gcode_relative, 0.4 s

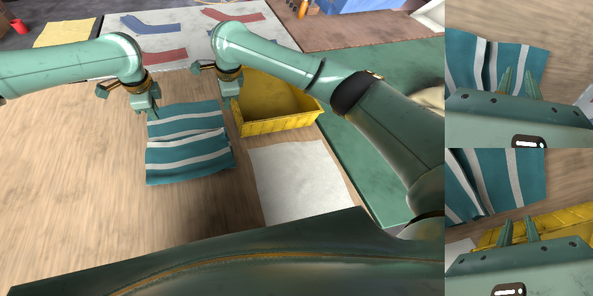R 562 -107 870, 12 0 -99, 99 -2 12, 25. L 564 126 870, 12 1 -99, 99 -2 12, 26. Base. Camera 159 -13 1288, 48 -10 -87, -20 -98 0

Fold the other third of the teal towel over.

T1 G91 G1 X26.1 Y12.9 Z-5.3 A0.0 B0.0 C0.0 S28.5
T2 G91 G1 X24.2 Y9.9 Z-7.5 A0.0 B0.0 C0.0 S29.1
